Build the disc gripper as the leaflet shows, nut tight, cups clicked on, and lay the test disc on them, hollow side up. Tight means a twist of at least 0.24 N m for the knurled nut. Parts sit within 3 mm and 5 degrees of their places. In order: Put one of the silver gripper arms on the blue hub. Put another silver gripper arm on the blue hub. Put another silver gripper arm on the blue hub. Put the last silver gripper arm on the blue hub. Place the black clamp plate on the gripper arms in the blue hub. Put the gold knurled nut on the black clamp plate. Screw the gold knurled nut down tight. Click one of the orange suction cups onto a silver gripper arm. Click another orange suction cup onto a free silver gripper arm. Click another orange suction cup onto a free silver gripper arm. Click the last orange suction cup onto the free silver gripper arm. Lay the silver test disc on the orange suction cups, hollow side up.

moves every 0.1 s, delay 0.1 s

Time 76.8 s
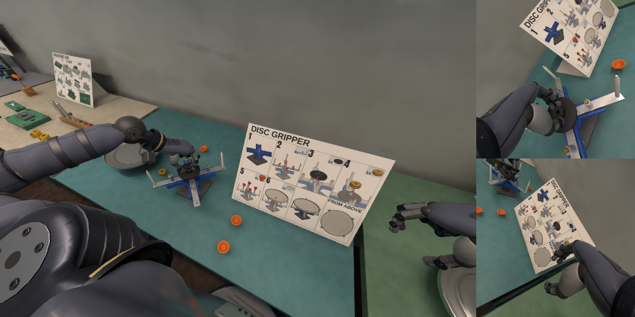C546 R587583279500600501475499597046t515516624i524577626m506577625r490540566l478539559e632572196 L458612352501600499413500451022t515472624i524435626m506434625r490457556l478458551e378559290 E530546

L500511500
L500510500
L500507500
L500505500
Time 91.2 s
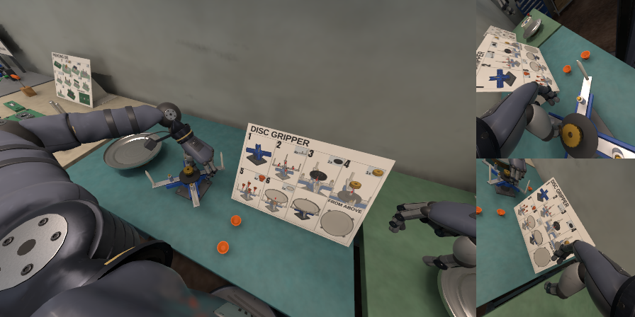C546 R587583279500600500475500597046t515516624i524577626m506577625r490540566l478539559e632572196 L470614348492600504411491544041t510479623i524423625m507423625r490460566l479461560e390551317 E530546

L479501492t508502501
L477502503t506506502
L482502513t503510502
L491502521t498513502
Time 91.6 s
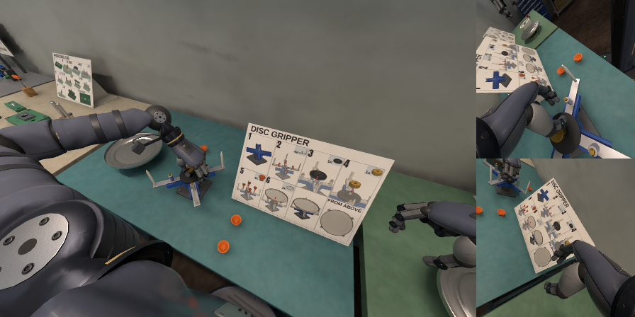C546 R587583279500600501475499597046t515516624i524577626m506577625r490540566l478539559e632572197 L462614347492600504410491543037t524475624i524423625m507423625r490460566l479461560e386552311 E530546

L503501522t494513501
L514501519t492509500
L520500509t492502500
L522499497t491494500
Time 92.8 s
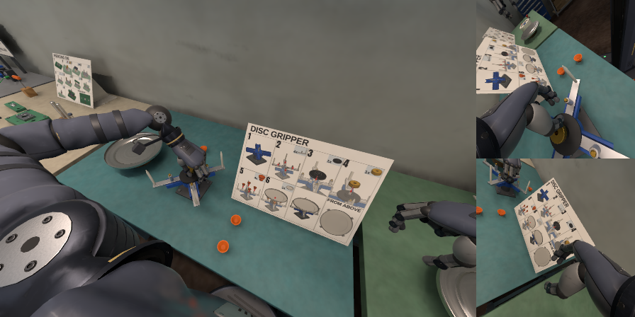C546 R587583279500600501475499597046t515516624i524577626m506577625r490540566l478539559e632572197 L463614346492600504410491544030t519468622i524423625m507423625r490460566l479461560e386552311 E530546

L501503524t496519502
L513502521t490517501
L521500511t488507500
R502501500 L523499498t489498500
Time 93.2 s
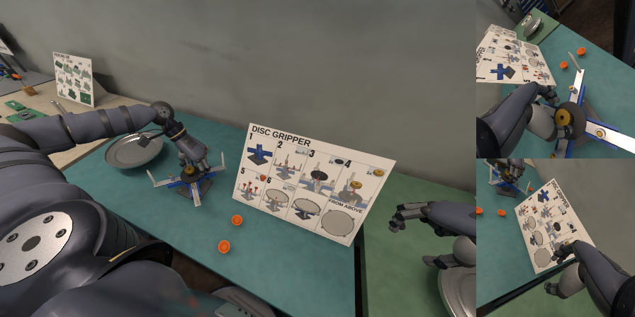C546 R587583279500600500475500597046t515516624i524577626m506577625r490540566l478539559e633572196 L466615353492600503410491543059t520497624i524423625m507423625r490460566l479461560e391552316 E530546

L517499487t492491500
L508499479t497487500
L497499478t504485501
L487500481t510487501
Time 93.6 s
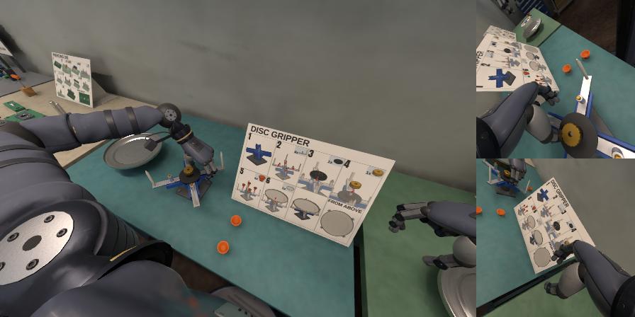C546 R587583279500600500475500597046t515516624i524577626m506577625r490540566l478539559e632572196 L470615347492600505411491544047t502485623i524423625m507423625r490460566l479461560e389552315 E530546

L479501490t513494501
L475502500t513502502
R498499501 L480502512t511510502
L488503521t506517503
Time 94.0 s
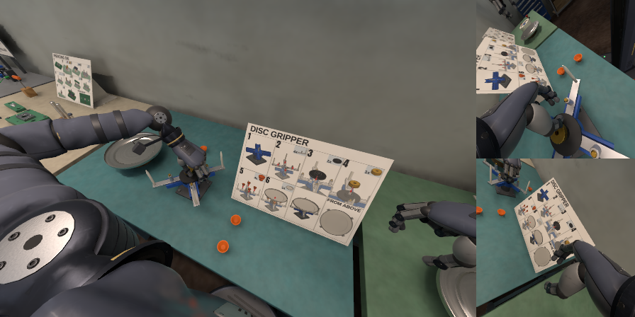C546 R587583279500600501475499597046t515516624i524577626m506577625r490540566l478539559e632572197 L463615346492600504410491544029t518467622i524423625m507423625r490460566l479461560e386552312 E530546

L501503524t498519502
R501501502 L513502521t492517502
L520501512t488509500
Re500500500 L523500499t488498500e509496513
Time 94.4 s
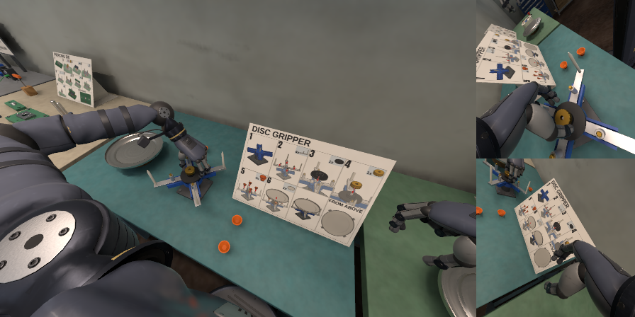C546 R588583279500600500475500597046t515516624i524577626m506577625r490540566l478539559e633572196 L466616353492600504410491543060t522497624i524423625m507423625r490460566l479461560e391552316 E530546

R501500499 L517499494t492491500
L508498495t497486500
Lt500486500
Lt502489500
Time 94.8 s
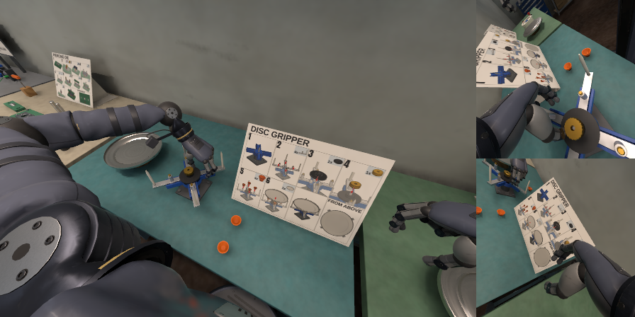C546 R587583279500600501475499597046t515516624i524577626m506577625r490540566l478539559e632572196 L470615352492600504410491543051t511489624i524423625m507423625r490460566l479461560e392551318 E530546

L499500499t503492500
Lt504495500
Lt505497500
Lt505500500
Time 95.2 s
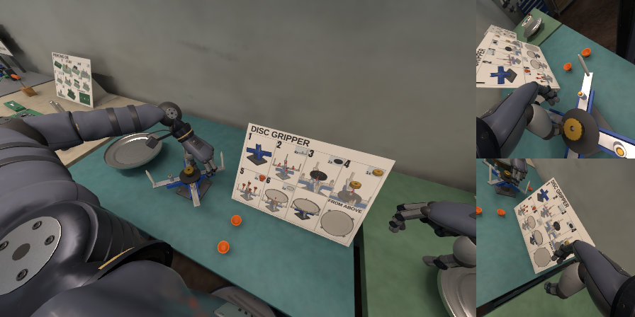C546 R587583279500600501475500597046t515516624i524577626m506577625r490540566l478539559e632572196 L470615352492600504410491543042t512480624i524423625m507423625r490460566l479461560e392551318 E530546

Lt505501501
Lt505503501
hold
Lt505504500
Lt505505500
Lt505506500
L499500492t506507501
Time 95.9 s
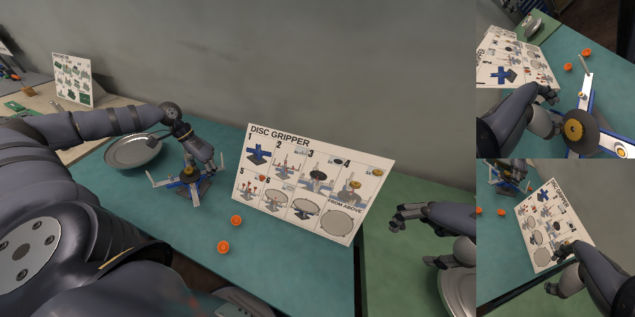C546 R587583279500600500475500597046t515516624i524577626m506577625r490540566l478539559e632572196 L470615352492600504410491544042t514480624i524423625m507423625r490460566l479461560e392551318 E530546

L500501484t506507501
L494501480t508506501
L484501482t510506501
L477501491t510509501
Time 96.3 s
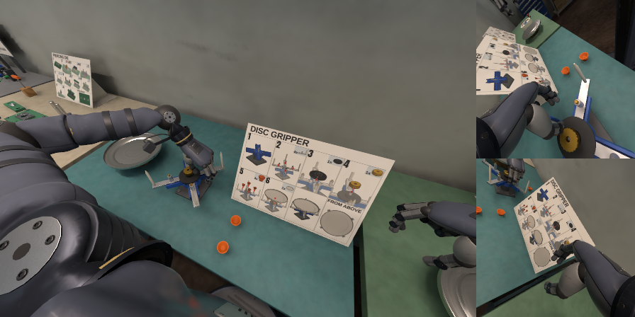C546 R587583279500600501475499597046t515516624i524577626m506577625r490540566l478539559e631572196 L468615345492600504411491544040t516478624i524423625m507423625r490460566l479461560e388552314 E530546

L476502503t506512501
L483502515t500511500
L494501521t496504500
L500500515t494497500
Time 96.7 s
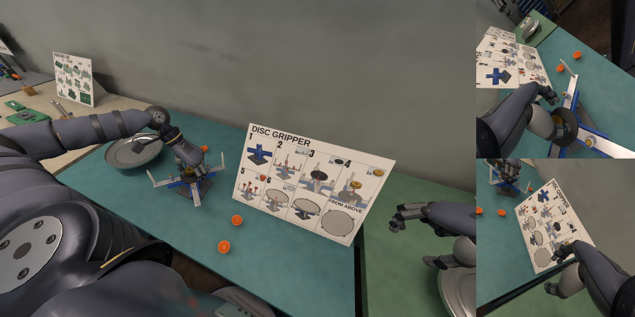C546 R588583279500600501475500597046t515516624i524577626m506577625r490540566l478539559e633572196 L462616349492600504410492543051t522489625i524423625m507423625r490460566l479461560e387552310 E530546

L501499505t494494500
L500499500t495492499
Lt495492499
Lt495491499
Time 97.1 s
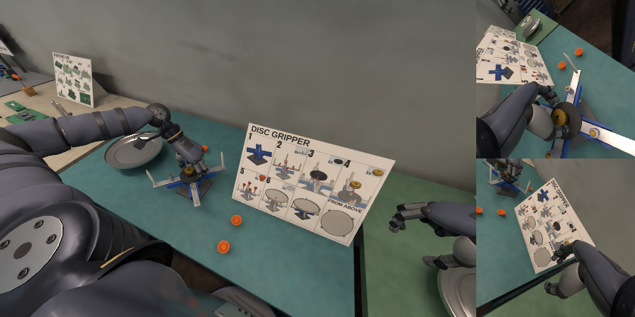C546 R587583279500600501475499597046t515516624i524577626m506577625r490540566l478539559e632572196 L462616351492600504410491543050t517488625i524423625m507423625r490460566l479461560e388552313 E530546

Lt496491499
Lt496491499
Lt497490499
hold
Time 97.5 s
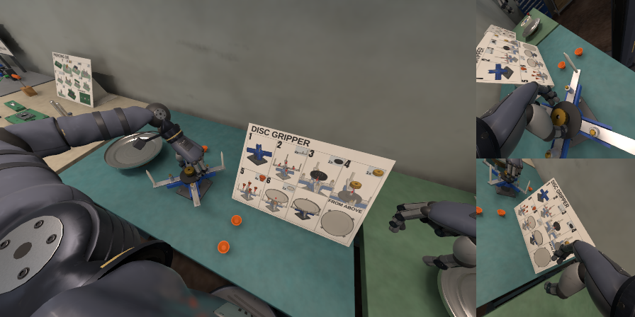C546 R587583279500600501475500597046t515516624i524577626m506577625r490540566l478539559e632572196 L462616351492600504410491543049t515487624i524423625m507423625r490460566l479461560e388552312 E530546

L503499500t498489499
L508499503t498489499
L516499508t498488499
L521499504
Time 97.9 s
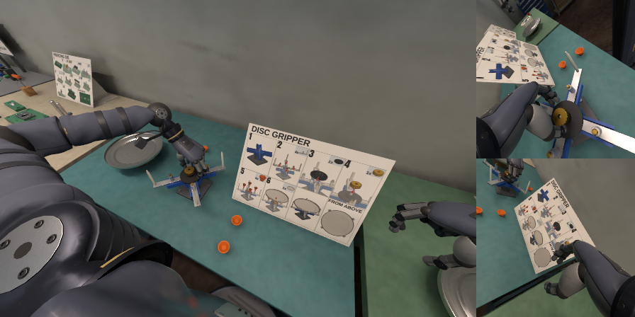C546 R588583279500600501475500597046t515516624i524577626m506577625r490540566l478539559e633572196 L464616354492600504410491543049t512487624i524423625m507423625r490460566l479461560e390552315 E530546

L523499496t501487499
L516499492t504491499
Lt504498500
Lt503506501
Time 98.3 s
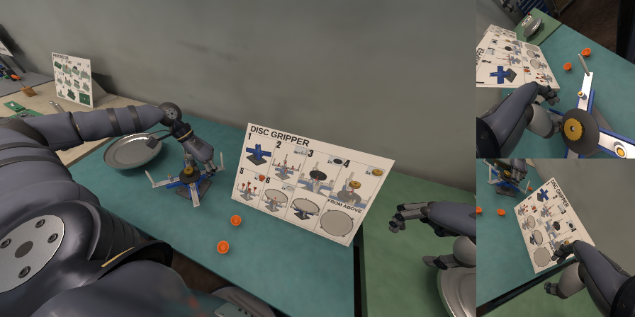C546 R587583279500600501475499597046t515516624i524577626m506577625r490540566l478539559e632572196 L470616352492600504410491543037t514475623i524423625m507423625r490460566l479461560e392551318 E530546

R499500501 Lt501508501
Lt501509501
Lt501510501
Lt501509500
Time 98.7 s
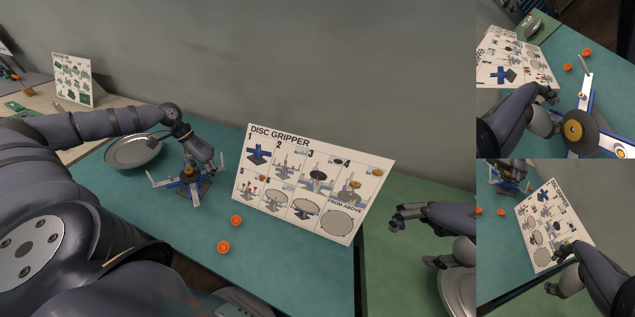C546 R587583279500600500475499597046t515516624i524577626m506577625r490540566l478539559e632572196 L470616352492600504410491543041t514479624i524423625m507423625r490460566l479461560e392551318 E530546

Lt502509500
Lt502509500
Lt503509501
Lt503509501
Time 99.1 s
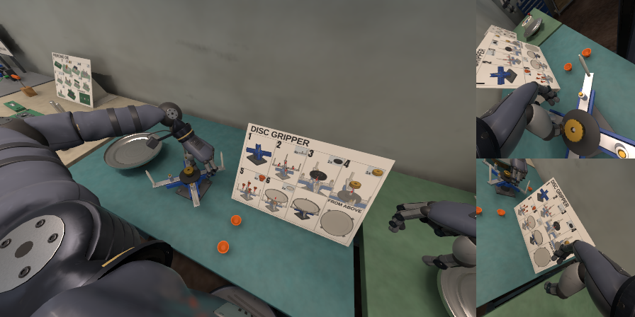C546 R587583279500600501475499597046t515516624i524577626m506577625r490540566l478539559e632572196 L470616352492600504410491543044t513482624i524423625m507423625r490460566l479461560e392551318 E530546

Lt504508501
hold
Lt505507500
hold
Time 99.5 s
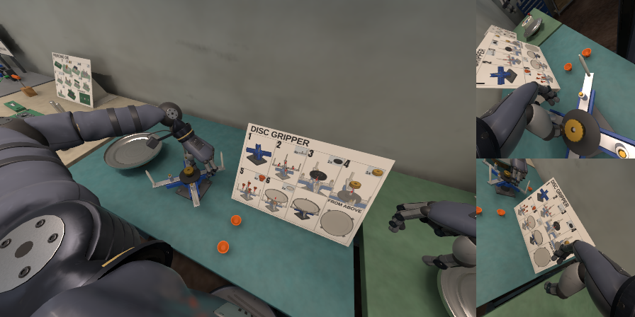C546 R587583279500600501475499597046t515516624i524577626m506577625r490540566l478539559e632572196 L470616352492600504410491543046t513484624i524423625m507423625r490460566l479461560e392551318 E530546

Lt506506500
L499500504t506506501
R499499499 L500500510t506506501
L492500512
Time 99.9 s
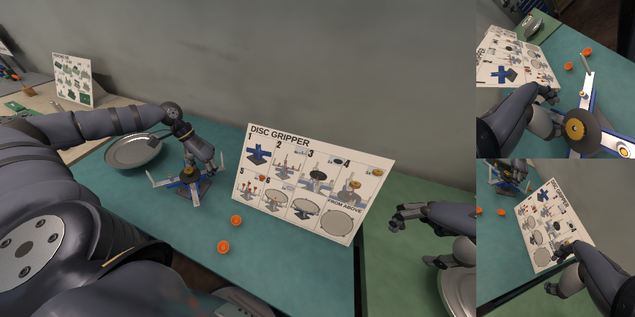C546 R587583279500600501475499597046t515516624i524577626m506577625r490540566l478539559e632572196 L471616354492600504410491543048t516486625i524423625m507423625r490460566l479461560e392551319 E530546

L479500509
L471499500499500497500t497496499i500502500m499502500
L472497489497500493500m499500500
L481496488497490493500t497494499
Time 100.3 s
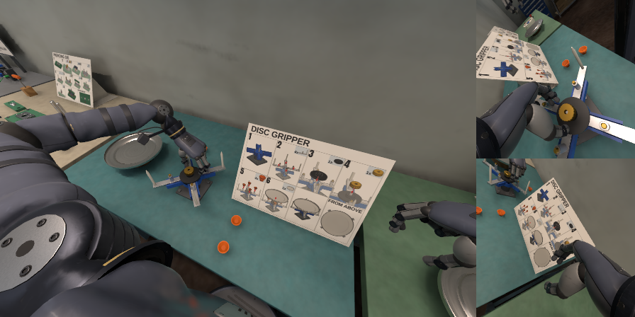C546 R587583279500600501475500597046t515516624i524577626m506577625r490540566l478539559e632572196 L462615355496600502410495543049t517487625i524424625m506424625r490460566l479461560e390552316 E530546

L492498494498474497500t498499500m500501500
L499500498499463500500t499493500i500504500m500505500r500500499l500500499e485507467
L500500500500461500500t500497500i501500500m500501500r500501500l501500500
L500499500501461500500t500492499i500503499m500503499r500500499l500500499
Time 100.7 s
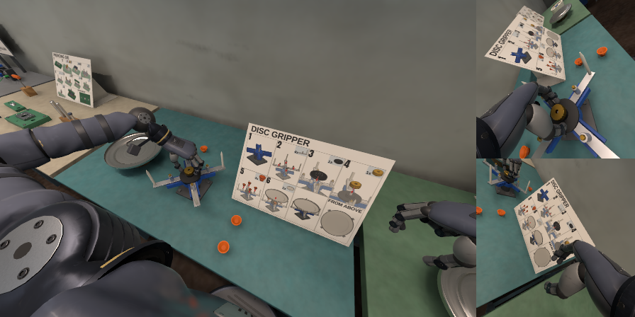C546 R587583279500600500475500597046t515516624i524577626m506577625r490540566l478539559e632572196 L459615353500600499400500503040t515482624i524427625m506426625r490460566l478461559e382554303 E530546

L500500499500461500500t500501500i500501500m500501500r500500501l500500501
L501500499500471499500t500497500i500504500m500504500
L501499500500487500500t500497501m500504501
Li500504500m500504500
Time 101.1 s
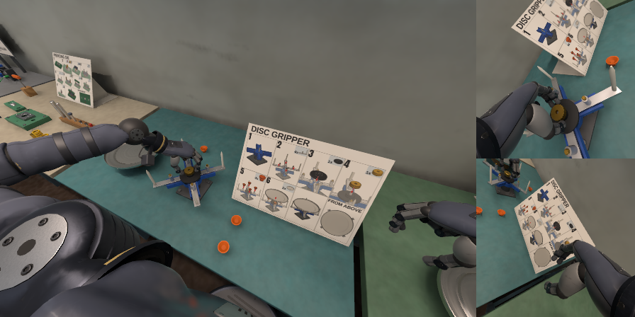C546 R587583279500600501475499597046t515516624i524577626m506577625r490540566l478539559e632572196 L459614353500600500410500456033t515478624i524430625m506429625r490460566l478461560e378554292 E530546

Lt500501500i500504500m500505500
Lm500505500
Lt500491498m500502499r500500499l501500499
Lt502476494i499507498m500507497r500500497l501500497
Lt503465488i498514496m500513494
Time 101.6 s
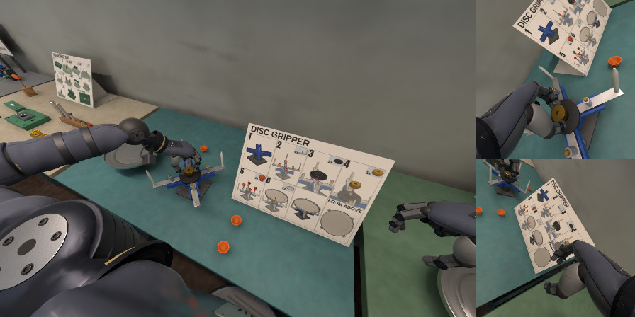C546 R587583279500600501475499597046t515516624i524577626m506577625r490540566l478539559e632572196 L459614353500600500410500457030t515477624i524432625m506432625r490460566l479461559e378554292 E530546

Lt503464487i498516495m500516494r500500497l501500497
Li497517495m499517493r500500497l501500497
Lr500500497
Lr500500497l500500498
